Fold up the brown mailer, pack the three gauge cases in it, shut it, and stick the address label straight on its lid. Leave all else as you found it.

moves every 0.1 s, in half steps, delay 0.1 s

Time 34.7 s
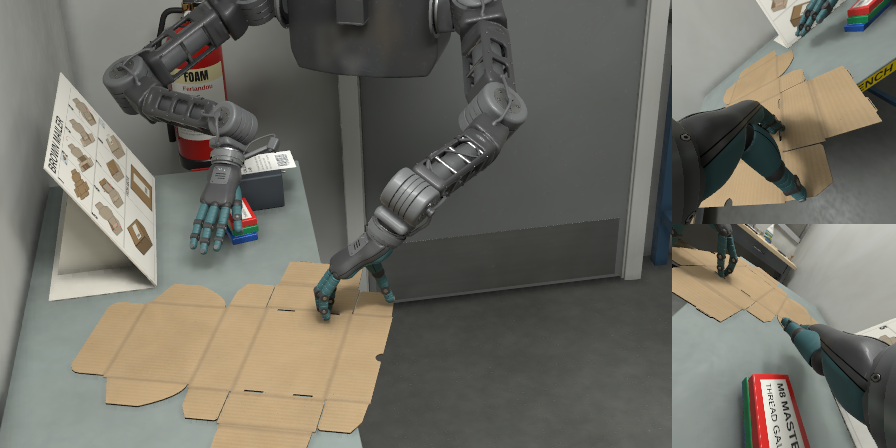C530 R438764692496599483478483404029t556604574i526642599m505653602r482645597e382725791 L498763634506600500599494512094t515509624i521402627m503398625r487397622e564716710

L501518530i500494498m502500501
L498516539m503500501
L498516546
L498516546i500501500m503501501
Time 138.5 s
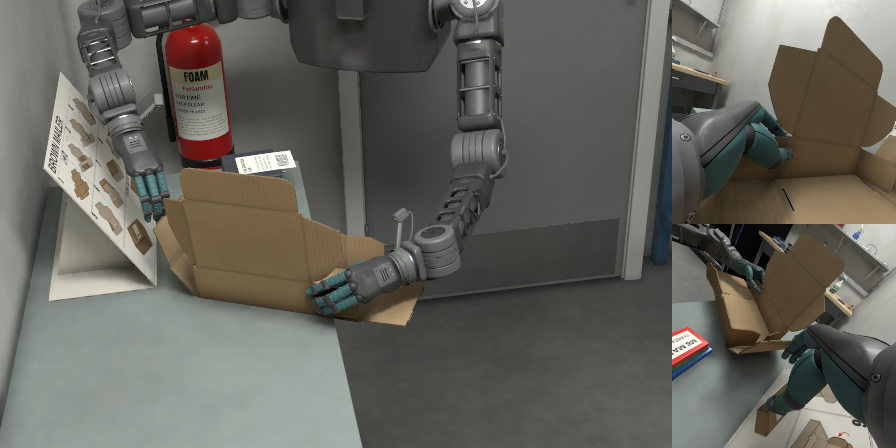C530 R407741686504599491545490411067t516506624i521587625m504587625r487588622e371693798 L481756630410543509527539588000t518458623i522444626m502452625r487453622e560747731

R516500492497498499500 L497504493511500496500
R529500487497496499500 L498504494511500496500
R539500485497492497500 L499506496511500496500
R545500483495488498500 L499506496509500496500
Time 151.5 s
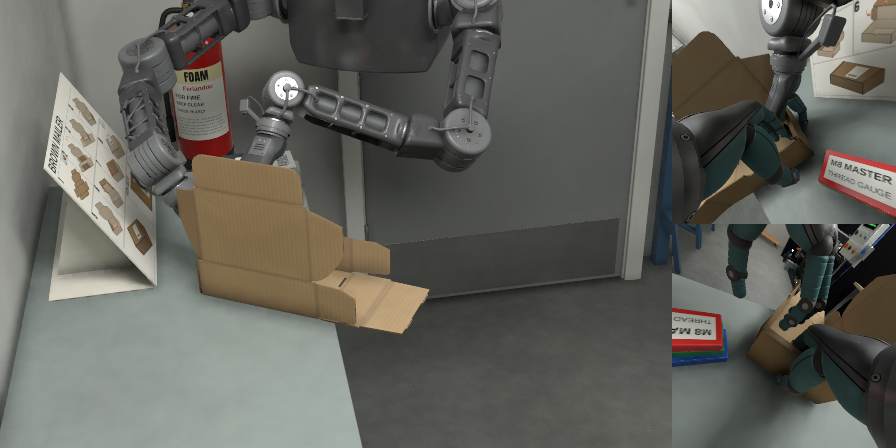C530 R437763672500600500594500465013t516540623i521567625m504567623r488568621e397705764 L452746687495599490542511590054t515486624i521418625m504417625r487417622e550732721

R499498498i500503500m500503501r500503500 L560494450519518488500
Ri500498500m500497501 L558494450518516491500
Rt500498500 L537496469512510493500i500499500
Rm500499500 L513500489
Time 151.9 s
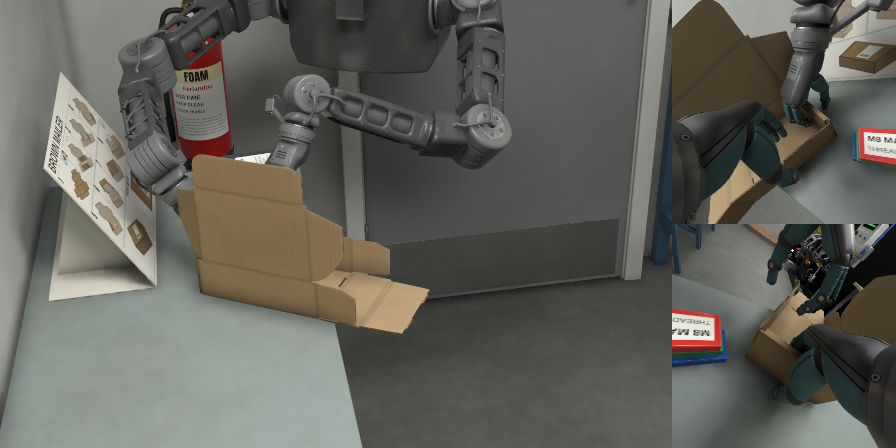C530 R437762672500600500594500465040t515521624i521575625m504576625r487575621e397705764 L464744678502600502552497585055t515487624i521418625m504418625r487417622e559729717

L500502500
hold
hold
hold
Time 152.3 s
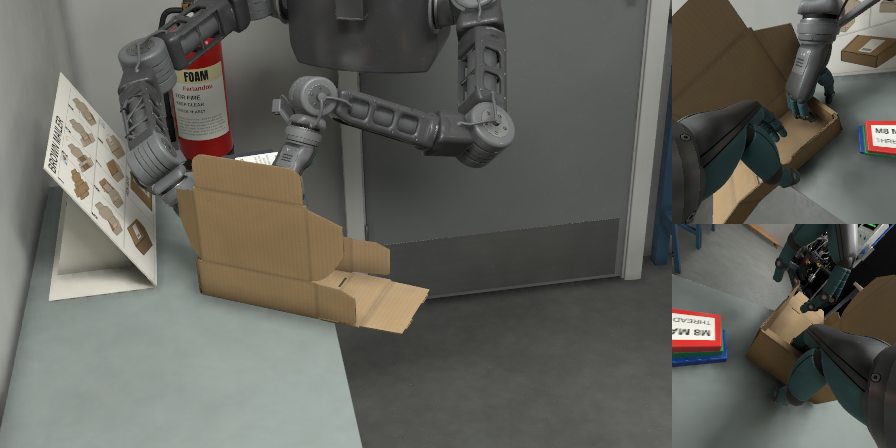C530 R437762672500600500594500465039t514520624i521574625m504574625r488575621e397705764 L467744676504600506555493583056t515489624i521418625m504418625r487417622e559729717

hold
R499498498
hold
hold
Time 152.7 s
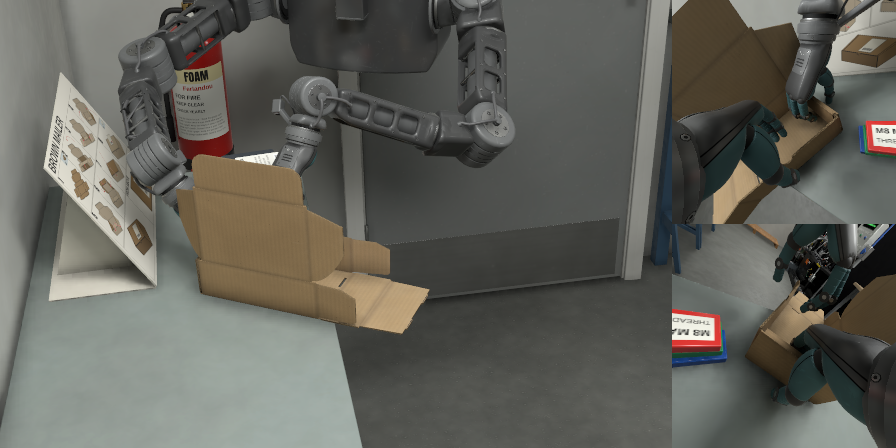C530 R437762672500600500594500465039t514520624i521574625m504574625r488575621e397705764 L467744676504600506554493584056t515489624i521418625m504418625r487417622e559729717

hold
hold
R504470509499504498500t501494500i500505500m500505500r500505501e481480512 L499522498500502500500t500495500i500505500m500505500r500505500
R506438517499510496500 L498544494
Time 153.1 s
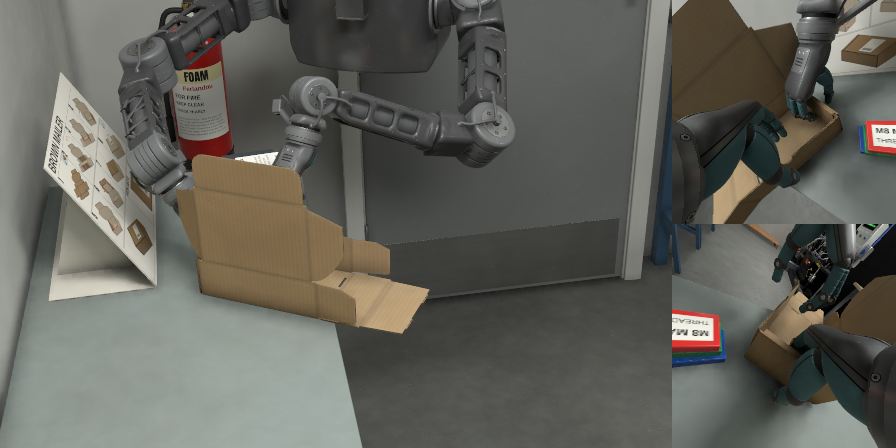C530 R437761672500600500594500465040t515520624i521574625m504574625r488575621e397705764 L467744676504600506555493583056t515489624i521418625m504418625r487417622e559729717

R503426525498512494500m500504500 L496552495t500495500i500505500m500505500r500505500
R501430530497516493500 L497548497t500496500i500505500m500505500r500505500
R497438542497526493500 L499542496t500496500i500505500m500504500r500505500
R490450557496536495500 L499532496t500496500i500505500m500504500r500505500
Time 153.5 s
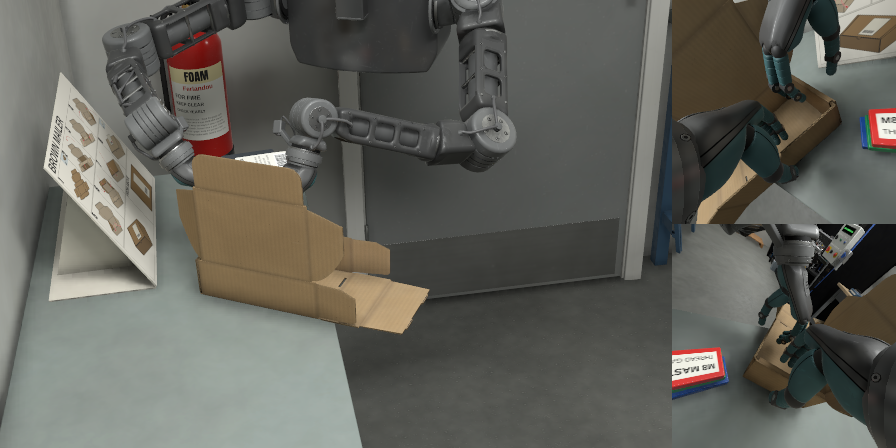C530 R438745678504600497589495454050t515514624i521579625m504579625r487580622e388699771 L467755675504600506555492583042t515482624i521425625m504425625r488425622e560732719

R480468572499550498500e434466591 L499518498t500496500i500505500m500504500r500505500
R476484578502560499500e440462597 L500508500t500496500i500504500m500504500r500505500
R476498573502564499500 L500502500t500496500i500504500m500504500r500505500
R475508563504564499500 Lt500496500i500504500m500504500r500505500
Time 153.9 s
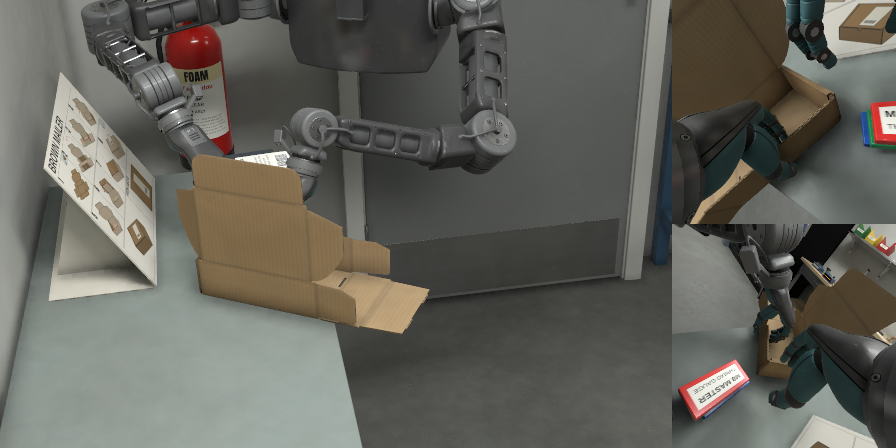C530 R433739693503600495564494424050t515514624i521579625m504579625r487580622e374692790 L466759674504600506555493583032t515478624i521431625m504430625r488431622e561734720

R471514558504566499500 Lt500496500i500504500m500504500r500505500
R469516554504566500500 Lt500496500i500504500m500504500r500505500
R469516554507566502500 Lt500495500i500505500m500504500r500505500
R470516552506564500500 Lt500495500i500505500m500504500r500505500
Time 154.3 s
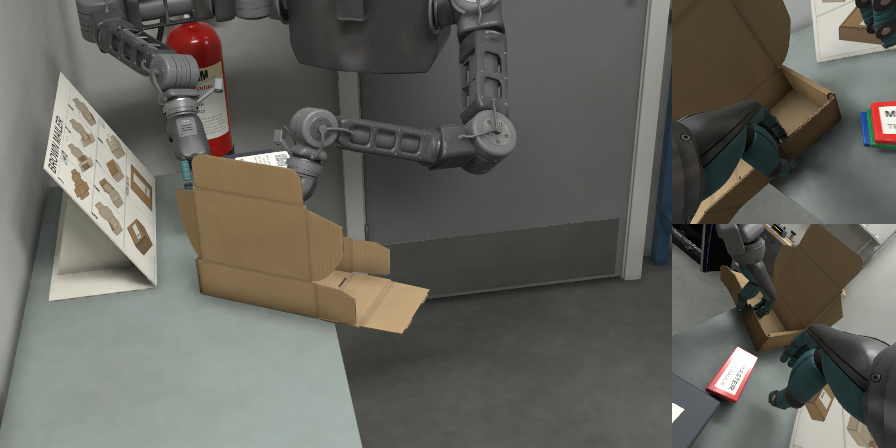C530 R426742706501600497520497402050t515514624i521579625m504579625r488580622e369690804 L466758674504600506555493583022t515473624i521436625m504435625r488438622e561734720

R476514539504550500500 Lt500495500i500505500m500504500r500505500
R484510525503534501500 Lt500495500i500505500m500504500r500506500
R492504514503518501500 Lt500495500i500505500m500504500r500506500
Lt499495500i500505500m500504500r500506500
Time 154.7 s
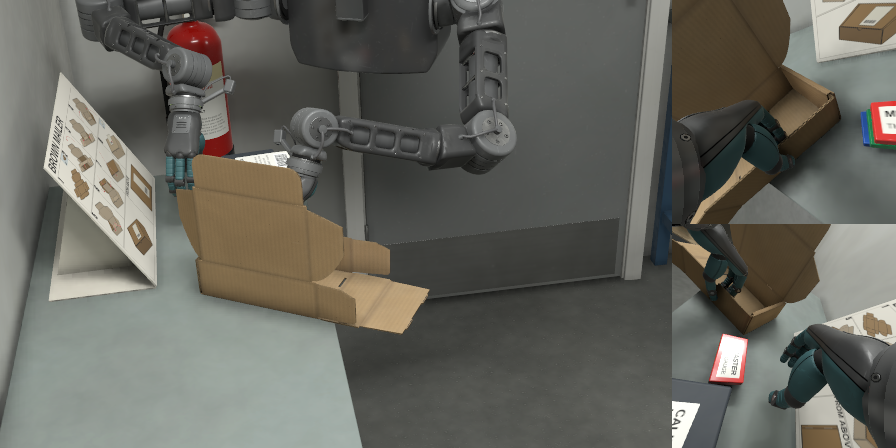C530 R422745714500600500487500401050t515514624i521579625m504579625r488580622e367691810 L466758674504600506555493583011t516467625i521443625m504441625r487445622e561734720

R500500500500500500500 Lt499495500i500505500m500505500
Lt500501500i500505500m500505500
Li500501499m500505500
Lt501490497i500505498m500501499r500503500
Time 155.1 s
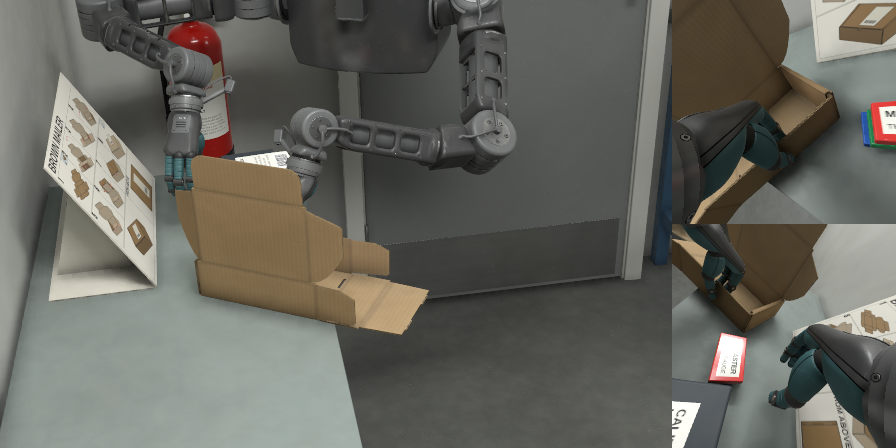C530 R422745714500600500486500401050t515514624i521579625m504579625r488580622e367691810 L466758674504600506555493583003t515464625i521447626m504446625r487449622e561734720

Lt503472489i499513494m500504497
Lt505461480i498521490m501508495
Lt505460477i498526486m501509495
Lr501506497
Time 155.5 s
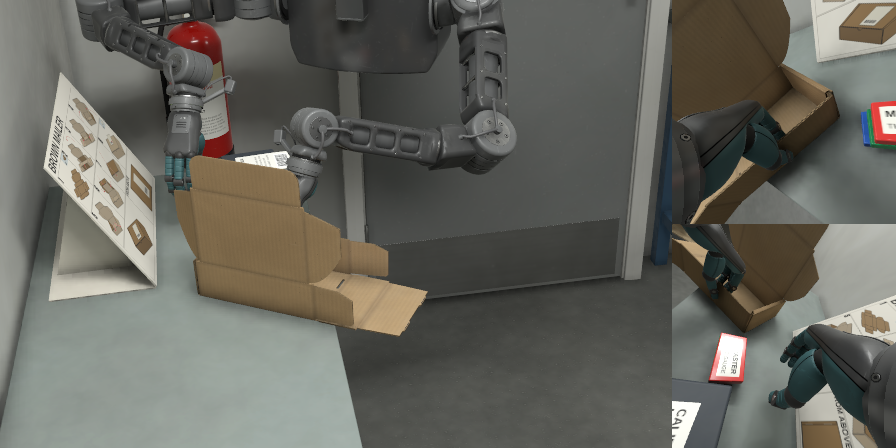C530 R422745714500600500486500401050t515514624i521579625m504579625r488580622e367691810 L466758674504600506555493583000t516460624i521447626m505449624r487451622e561734720

L494500502500498500500i497527485
L462500508500486500500
L428500514500472500500i498527486r501504498e422486504
L414500522500464500500e407482509
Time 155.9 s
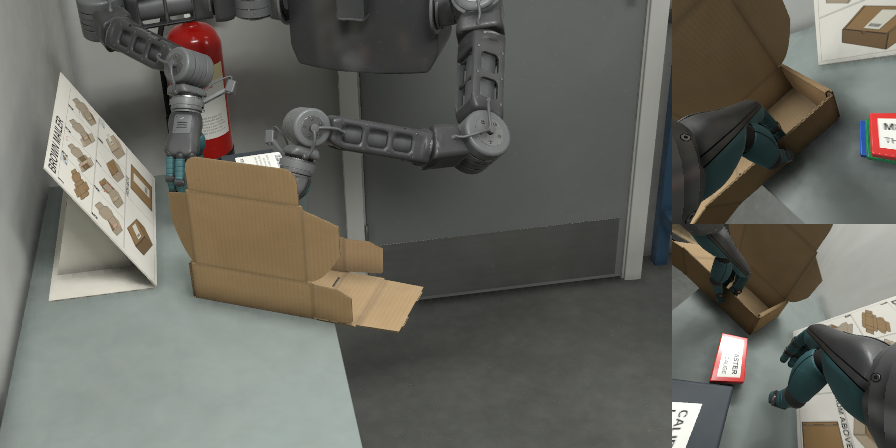C530 R422745714500600500486500401050t515514624i521579625m504579625r488580622e367691810 L461758675503600506549493587000t516460624i521447626m505449623r487452622e557734720

L423500523500466500500e411484514
L455500517499478498500
hold
hold
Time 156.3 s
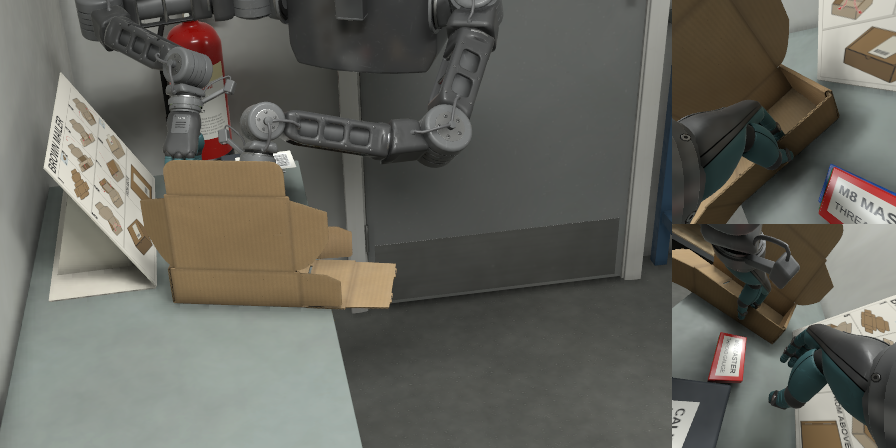C530 R421745714500600500486500401050t515514624i521579625m504579625r488580622e367691810 L448758679502600507530493595000t516460624i521447626m505449623r487452622e540731722

Lt503462478
R500498500t500498500i500502500m500502500r500502500 Lt502470485i499521490m500506497
R500488500 L498498501t501489496i500507497m500502499r500501499
R500478500 L500492500t500501500i500499500m500499500r500499500
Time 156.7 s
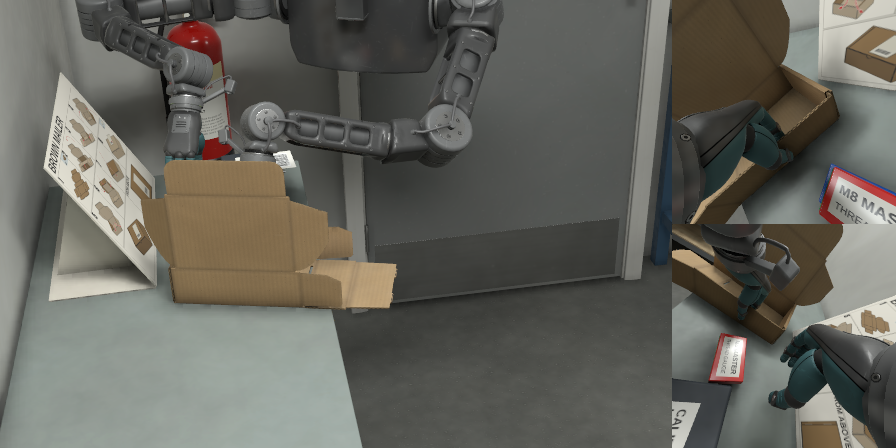C530 R422745714500600500486500401052t515513624i521580625m504580625r487581622e367691810 L448758679502600506530493595000t516460624i520447626m505449624r487452622e540731722

R500474500 L499484498t500503500i500497500m500497500r500497500
R500474500 L500472500t500504500i500495500m500495500r500495500
R500474500 L504442500502502499500t500516500i500483500m500484501r499475501
R503474497 L513418501502508499500t499527500i500474499m500472501r499472500
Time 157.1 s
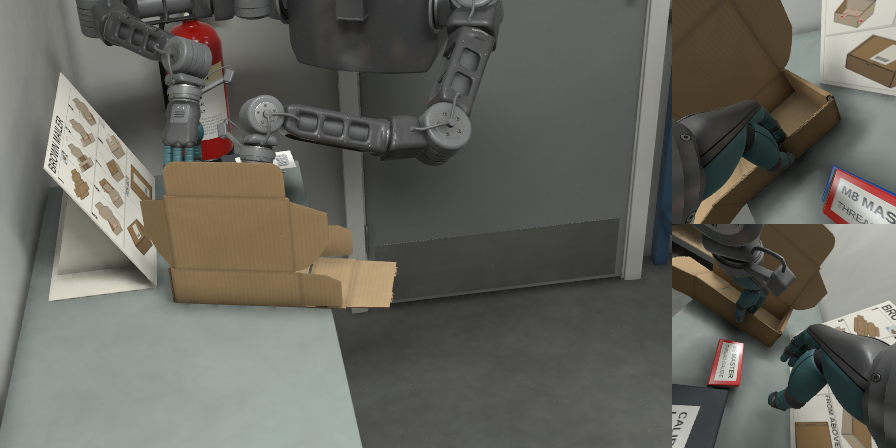C530 R422739714500600500486500401054t515513624i521581625m504581625r487582622e367689810 L448754679502600507530493595007t516465624i521442626m505444624r487447622e540729722

R517480477506498500500e509484462 L545428506504524499500t499524500i500476499m500478501r500473499e546472470
R535490451513496500500e520482424 L580452513507540495500m499484500r501485499e593470458
R558496422518492497500e537486390 L608474515511550494500m499493500e618484466
R571502405523490498500e559490367 L618486519511558494500r501497500
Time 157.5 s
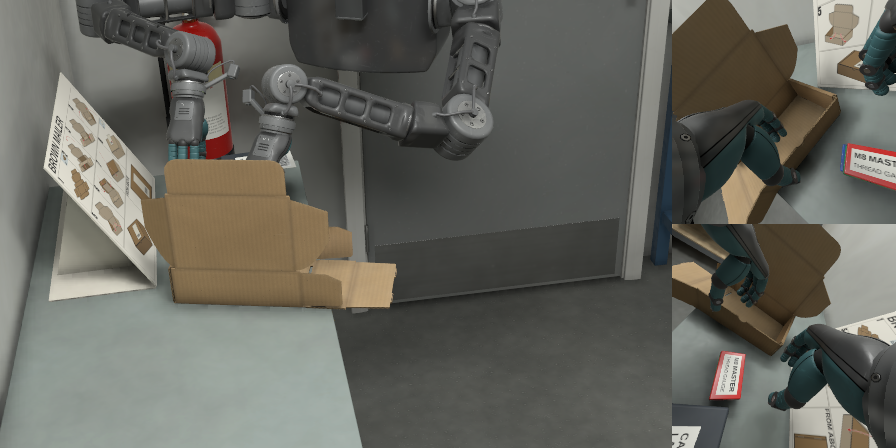C530 R427736707500600506489506401054t515513624i521581625m504581625r487582622e369686802 L460740681506599509550489586060t515491624i521415625m504417625r487416622e549723716

R574506397525490497500e575492365 L612498524507562497500
R573512398523490498500e585496378 L603506523505564502500
R566524402515492499500 L596516522500568506500
R556538410508496499500 L591522521498568511500
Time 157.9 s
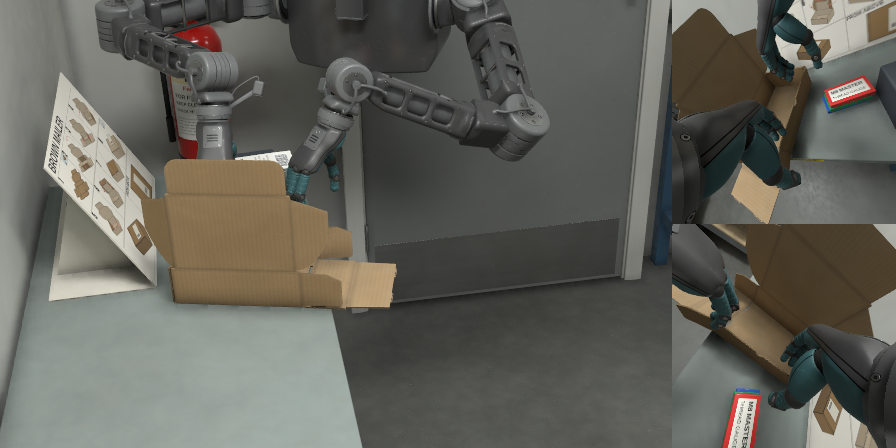C530 R443738686501597524497524403054t515513624i521581625m504581625r487582622e385685774 L484739686511599508583486554062t515492624i521415625m504415625r487414622e575725716

R538568436 L586526523497568514500
R518592463 L580530519498566518500
R503596486e515536490 L560544507499556530500
R499584496e509532495 L538558494501542542500
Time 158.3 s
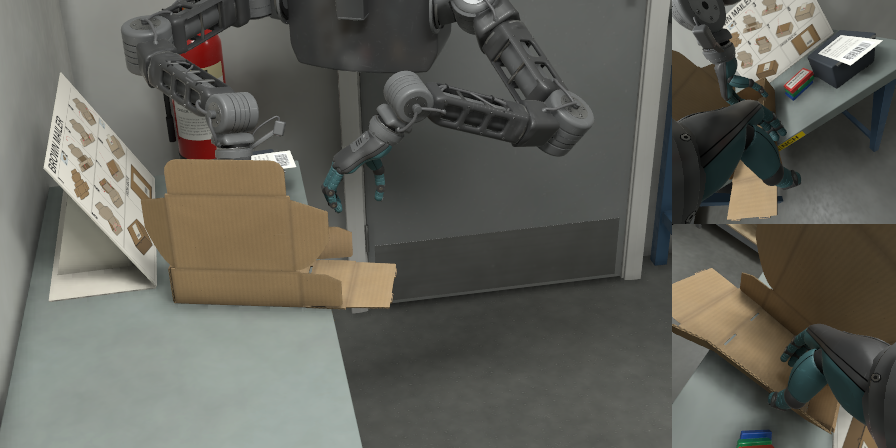C530 R451750674501596527498527404054t515513624i521581625m504581625r487582622e399692760 L500744690504600501599496513062t515492624i521415625m504415625r487414622e597728724

R497562499 L522560485502528546500
R498542501498500501500 L510554481503518542500
R497526503 L503532486501510525500
R497524508i500506501m500503501 L501512497
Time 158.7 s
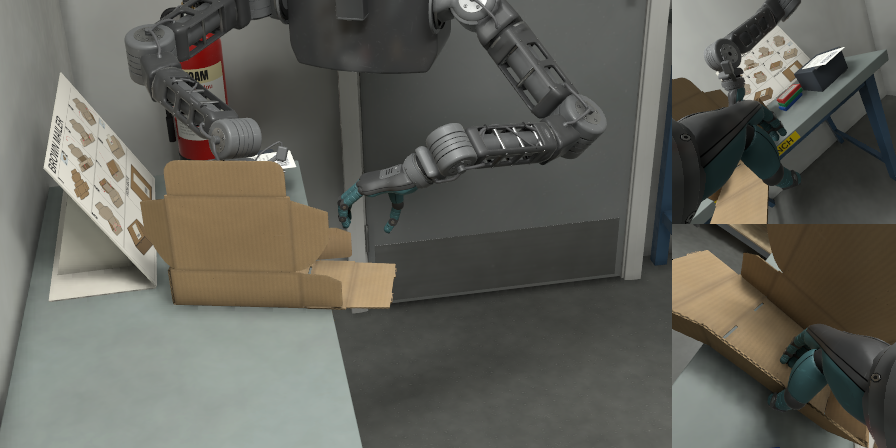C530 R451762673501597525498525403052t515511624i521576624m504579624r487582622e401696760 L504755688473596504595528489062t515492624i521415625m504415625r487414622e607735736

Rt499502500i500508501m500504501
Rt499503500i500509501m500505501
Ri500510502m500506502
Ri501512502m500507502
Ri501513502 L501500504
Rt500503501i501514501m500508502
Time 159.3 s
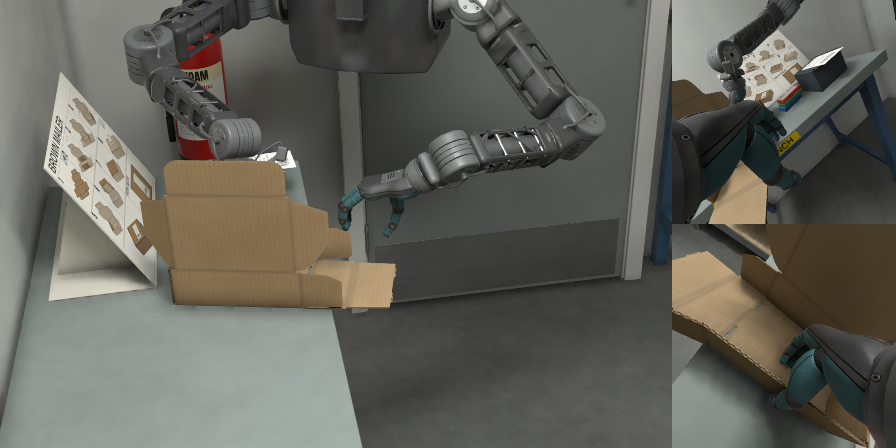C530 R451762672501597523498523403051t515511624i521575625m504578625r487582622e400697760 L504757687469595504594531487062t515492624i521415625m504415625r487414622e607737737

Ri500515501 L501500504
Rt500503500i500516500
Ri500517501m499509502
Rt500503500i500518500 L503500501
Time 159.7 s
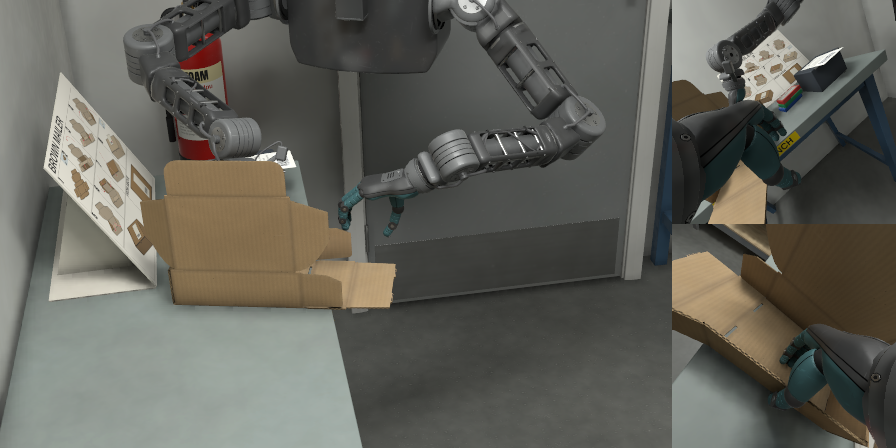C530 R451762673501597523498523403050t515513625i521576625m504579625r487582622e400697760 L504757687469595504594531487062t515492624i521415625m504415625r487414622e607737737

Ri501519500 L499506496493498488500
Ri501520500m500509502 L493520488481496462500
Ri501520499m500509501 L489522472479496455500
Rt499501499i501521499m500510501 L488514457484498468500
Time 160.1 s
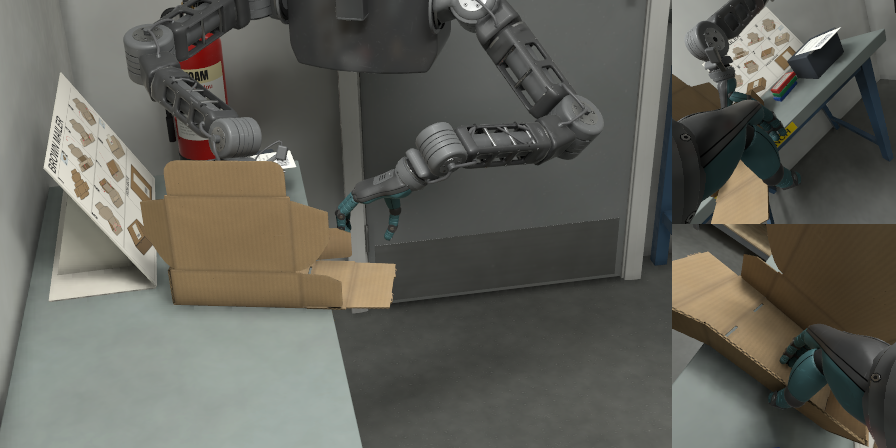C530 R451762673501597523498523403050t515514625i521577626m504580625r487582622e400696760 L504760685487599496598513487062t515492624i521415625m504415625r487414622e605735734

Ri501522498 L487508447492498486500
Ri501522499 L484504442497498499500
Ri501523499 L476500441504500509500
Rt500498500m499508502 L467496446509500518500
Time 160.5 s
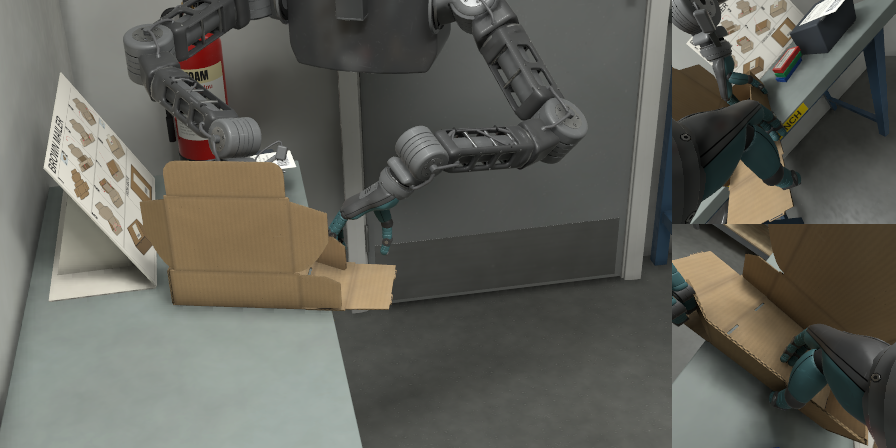C530 R451762673501597523498523403052t514514624i521580625m504582625r487582622e400697760 L501762673495600491599504488062t515492624i521415625m504415625r488414622e596733726

Ri501521499 L458494458512500525500
L450492470515502533500r499500500
L443490485514502531500
Rm499506502 L440490499510500522500
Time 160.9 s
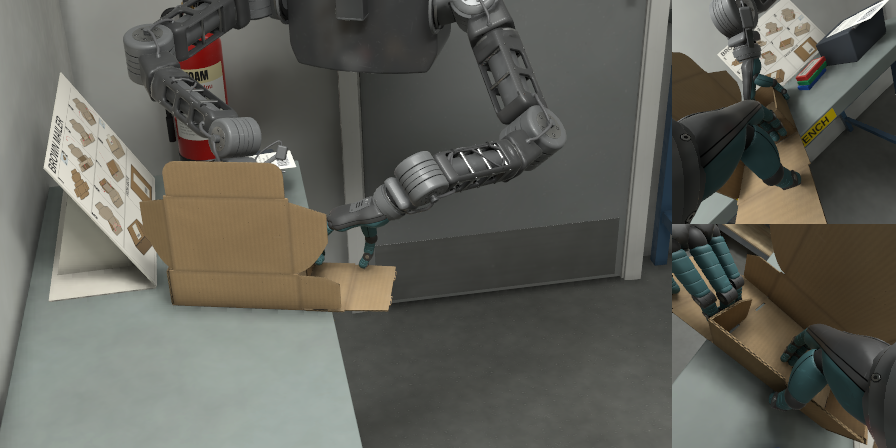C530 R451762673501597523498523403054t514513624i521581625m504583625r487582622e400696760 L492760665478597500597522488062t515492624i521415625m504416625r487414622e585735723

L444492510505500513500
L451496518
Rm499506502 L474498516501500502500i501497500
Rm499505502 L502498506
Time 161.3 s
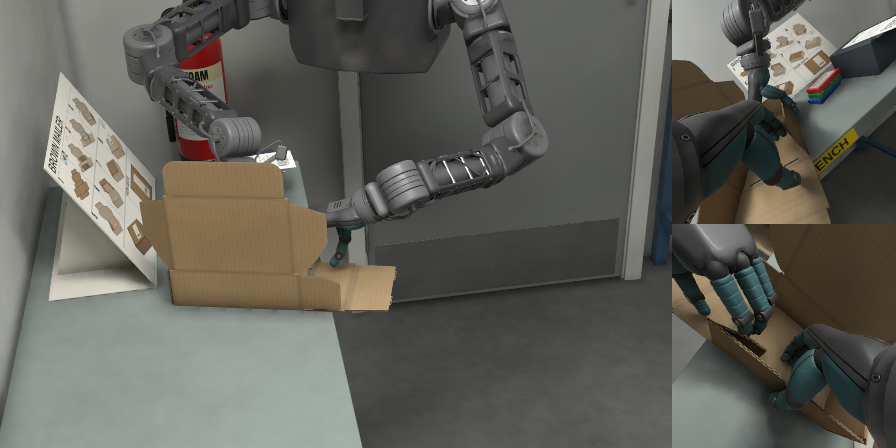C530 R451762673501597523498523403055t514513624i521581625m504583625r487582622e400696760 L478758667466594505593534489062t515492624i520416625m504415625r487414622e576737723

L539498490
L576498476
L600498458
L601500440
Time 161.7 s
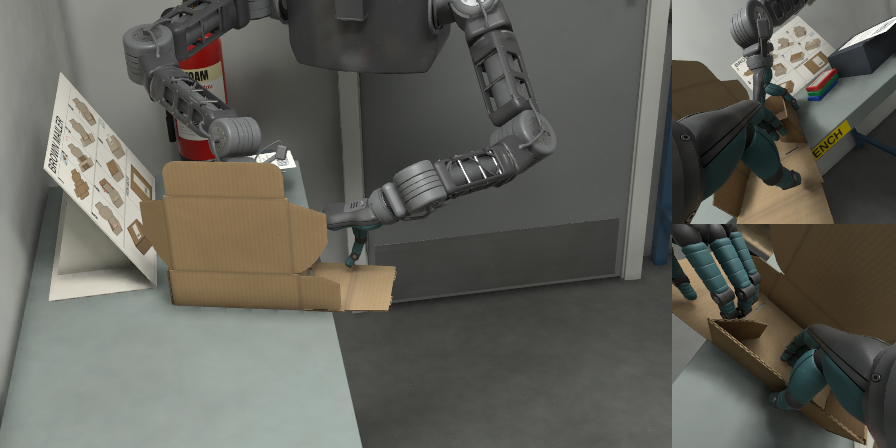C530 R451762672501597523498523403055t514513624i521582625m504582626r487582622e400696760 L489758663466594505593534489063t515492624i521414625m504415625r487414622e580737724

Rm499504501 L590500426i500501500
L573500417500496500500
L547502414500492500500
L514504413499488498500
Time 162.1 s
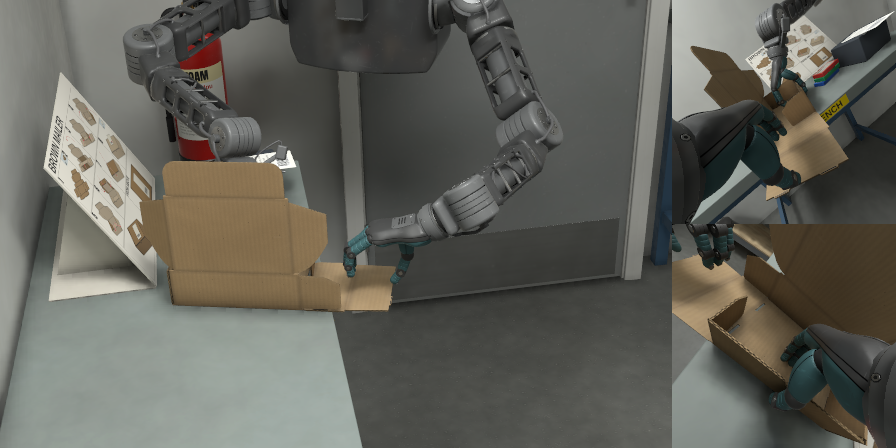C530 R451762672501597523498523403055t514513624i521582625m504582626r487582622e400696761 L507757646465594504593535491062t515492624i521415625m504415625r487414622e583731720

Rm500504501 L491506414499486498500
L476504426499484498500
L465502442499482498500
L460504468499482498500
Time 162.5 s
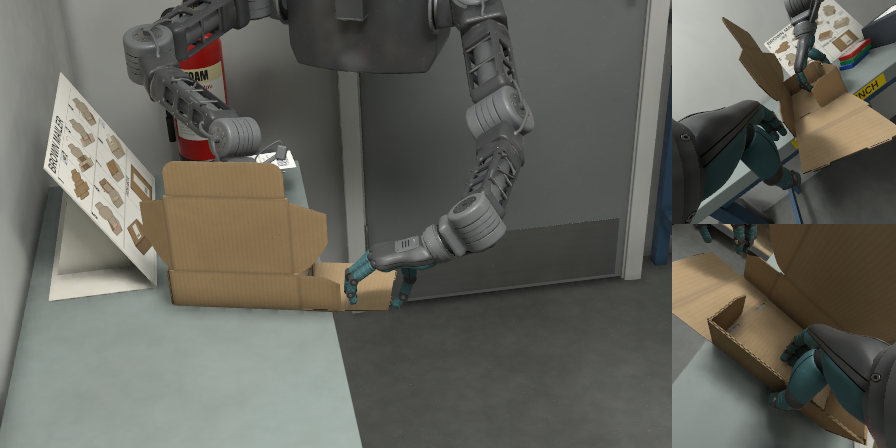C530 R451762672501597523498523403055t514513624i521582625m504582626r487582622e400696761 L505758629465594501594535501062t515492624i521415625m504415625r487414622e567718712

Ri500519499m499503501 L456502497497484497500
L466502523497484499500e550560520
L487502544500486500500e573566530
L499502554500486500500
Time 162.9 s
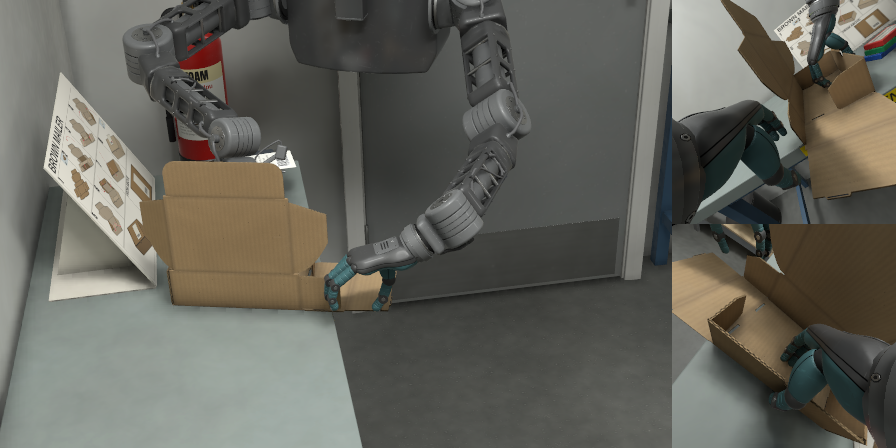C530 R451762672501597523498523403055t514513624i521582626m504582626r487582622e400696760 L497758629466594496593534512062t515492624i521415625m504415625r487414622e566720713

L499502560500484500500
Ri501519498 L493502567500484500500
Rm500502500 L483500568501486502500
L471500564501488502500
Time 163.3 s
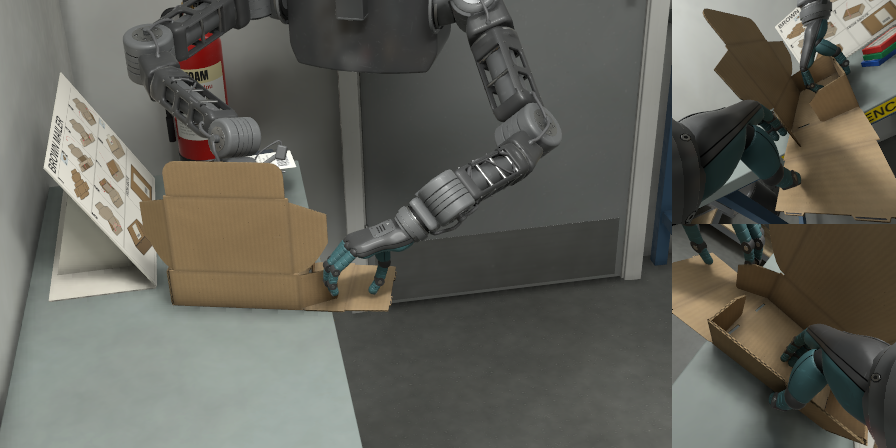C530 R451762672502597523498523403054t514513624i521582626m504582626r487582622e400696761 L496758642467594492591534523062t515492624i521415625m504415625r487414622e582732721

Ri501518499 L458500552500492500500
Ri501518499 L448500539
Rm500502501 L442500526
L435500516500502500500i500499501
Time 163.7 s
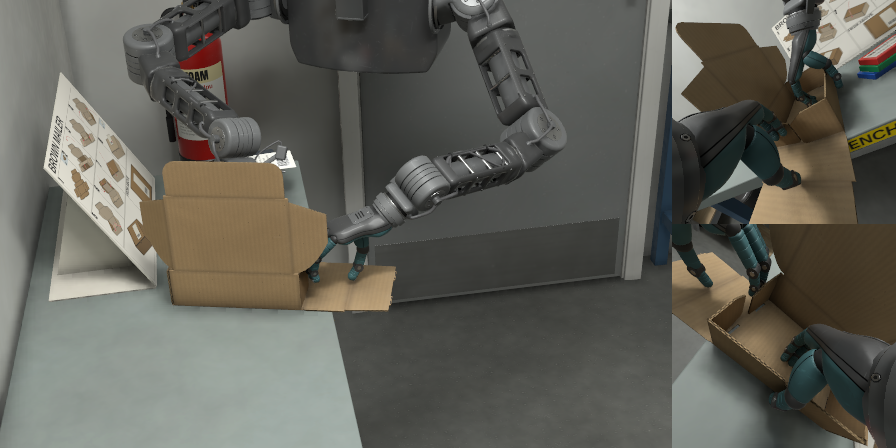C530 R451762672502597523498523403054t514513624i521582625m504582625r487582622e400696761 L486758651468594490590534528062t515492624i521415625m504415625r487414622e585736725

L436500501500504500500i500499500
L441500490500506500500
Rm500501501 L464500490r501498500
L489500498500502500500
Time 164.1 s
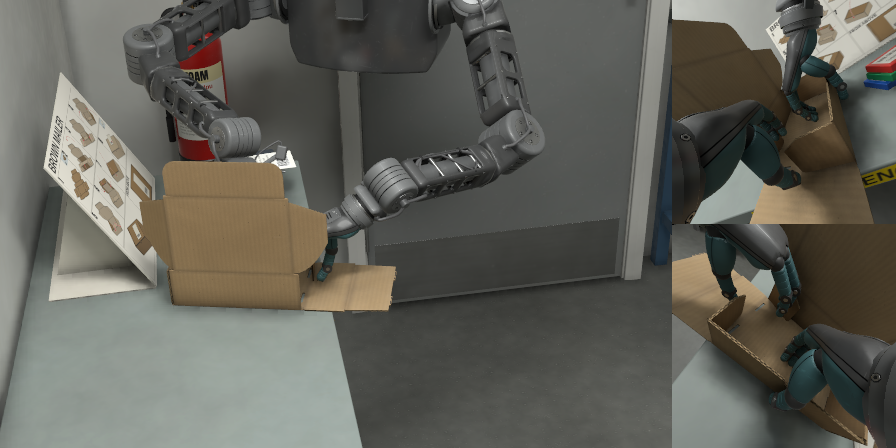C530 R451762672501597523498523403054t514513624i521582625m504582625r487582622e400696760 L474758651467594491591534525062t515492624i521414625m504415625r487416622e575735722

L503502501
Ri500518499
Lr499499500
hold
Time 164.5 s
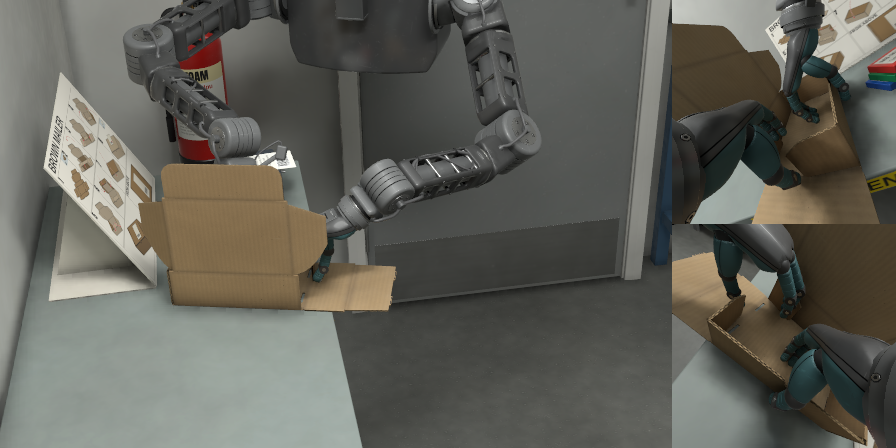C530 R451762672501597523498523403054t514513624i521581625m504582625r487582622e400696760 L472758651467594491591534525062t515492624i521414625m504415625r488414622e573735721

L503502501
Rm500501500
hold
L503502501
hold
Ri500517499
L530500499500502500500t500512500i500489500m500488500r499486499
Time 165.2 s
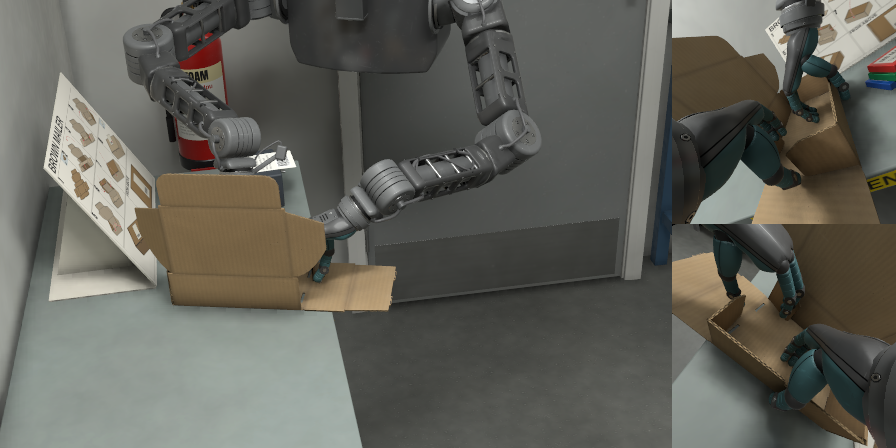C530 R451762672501597523498523403054t514513624i521582625m504582625r487582622e400696761 L472758651467594491591534525062t515492624i521414625m504415625r488414622e573735721

Rm500500501 L578494498501506502500t500522498i500478498m500476499r500477498
L616490497500510504500t500525494i500473493m500473495r500466490
L626494495500516504500t500519493i500482493m500481494r500472489
Ri500517500 L623500492501526504500r500491495
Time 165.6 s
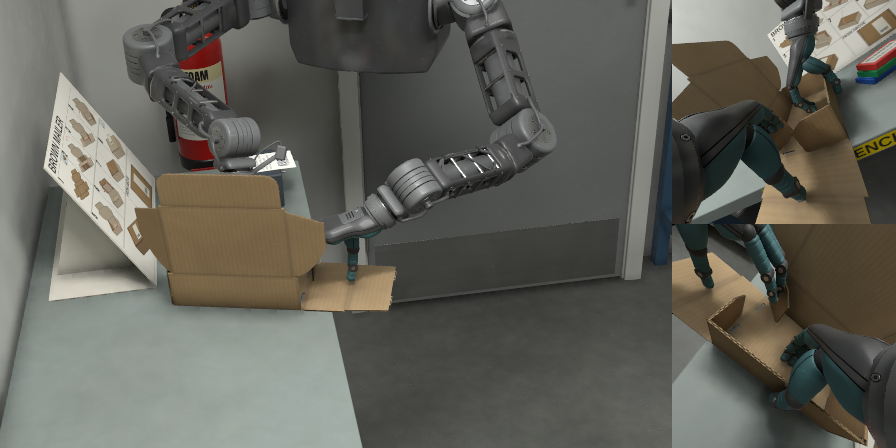C530 R451762672502597523498523403054t514513624i521581625m504582625r487582622e400697761 L483757650466594492591535522096t515509624i521397624m504397625r487395620e583736724

L623506486502536506500r500504501
L622514484500540506500r500507503
L619522487500538506500
L612538492502528506500e508476488
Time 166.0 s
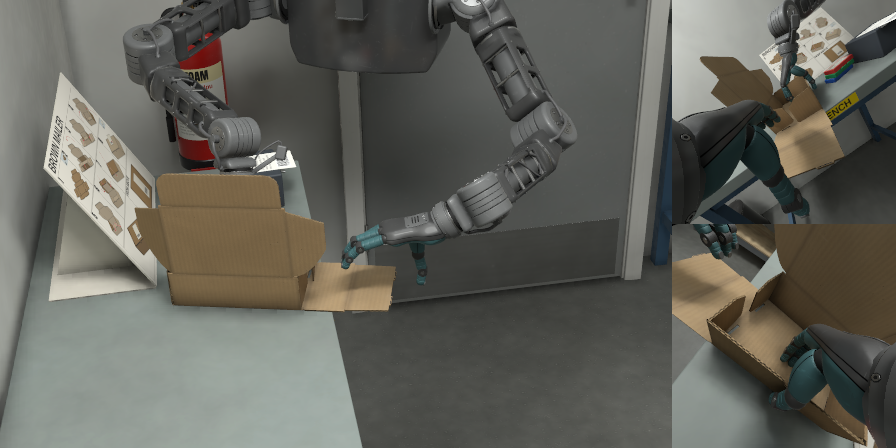C530 R451762672502597523498523403054t514513624i521581626m504581626r487582622e400696761 L513758648461592501592539499096t515523618i521384618m504383619r487381614e590733724

Ri500518499m500501500 L602560498501514504500
Rm500501499 L576582503501504502500
L543602505
Ri500518498 L503600507
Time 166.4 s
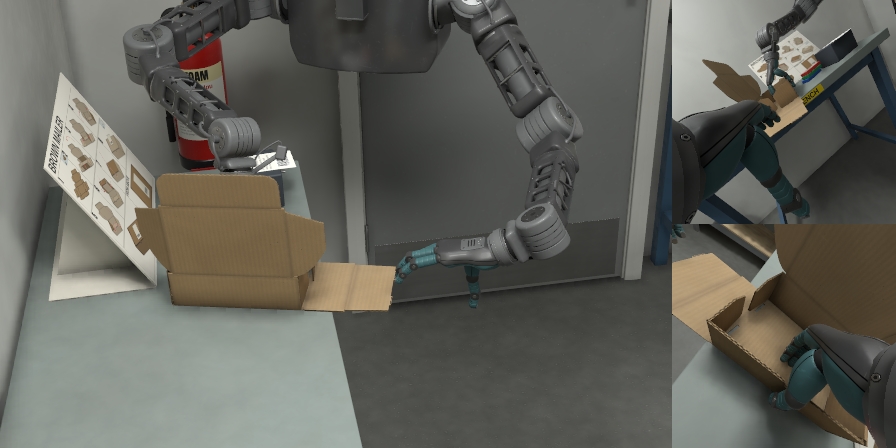C530 R451762672502597523498523403054t514513624i521581626m504582626r487582622e400696761 L534770647458591506590543487096t515523617i521384618m504383619r487383615e592731724

Rm500499500 L469578514
L443552519
Ri500518499 L427532523
L437516520
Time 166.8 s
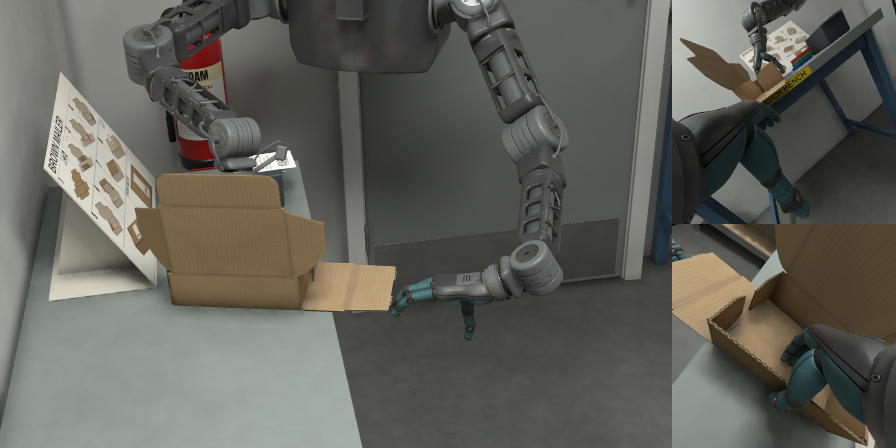C530 R451762672502597523498523403054t514513624i521581625m504581625r487582622e400697761 L531786649458590506590543487096t515523617i521384618m504383619r487383615e585736724

L470506511
L495502504
hold
hold
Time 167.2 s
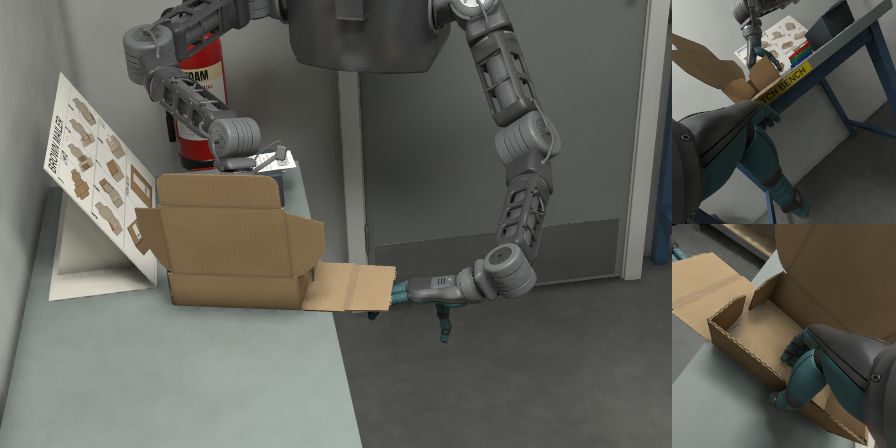C530 R451762672502597523498523403054t514513624i521582625m504581625r487582622e400697761 L520789651458591506590542487096t515523617i521384618m504383619r487383615e583738726

Ri501517500
L501496502t500495502i500507504m500507504r500505504
L497474503501500504500t500488506i500513507m500513506r500511506
L493450503502500506500i500513506m500513505r500512505e520492501
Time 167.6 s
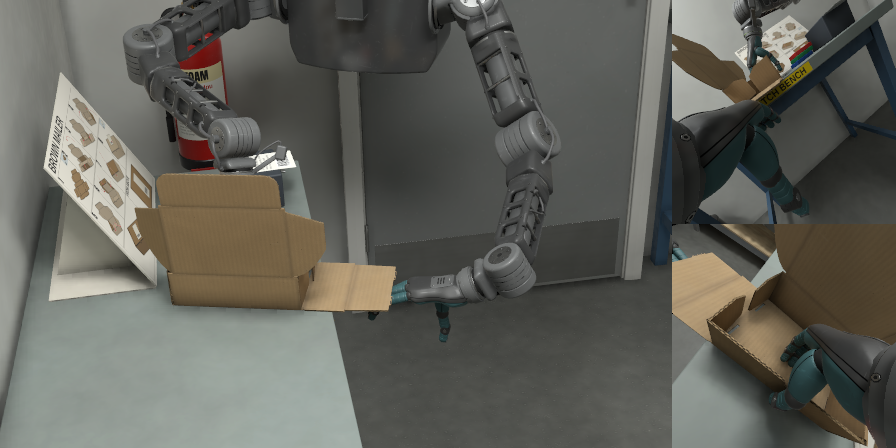C530 R451762672502597523498523403054t514513624i521581625m504581625r487582622e400697761 L520788651458591506590542487096t515520619i521387621m504387622r487386618e583738726

L489440504502500506500t500492504i500513503m500512502r500512503
L482442504500500506500t500488502i500510501m500513500r500510501
L472450506501500508500t500490501i500512500m500512500r500513500
L465454509503500507500t500487500i500505500m500505500r500512500
